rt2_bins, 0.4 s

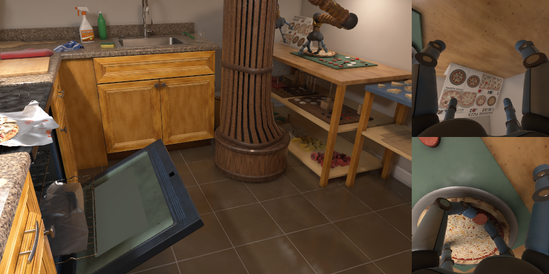R 649 -65 829, 0 0 -100, 36 93 0, 32, tips 0 -25 163, 137 0 164, 0 26 163, -138 0 165. L 687 302 946, 58 10 -81, -68 60 -42, 195, tips 0 110 179, 110 0 179, 0 -110 179, -110 0 179. Base. Camera -1848 -1466 1353, 61 66 -43, 74 -68 0

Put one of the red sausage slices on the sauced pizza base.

0 128 128 127 128 128 128 207 128 127 128 128 128 128 128 130 128 130 128 129 128 128 128 128 128 128 0 128 128 128 128 128 128 128 128 128 128 128 128 128 128 128
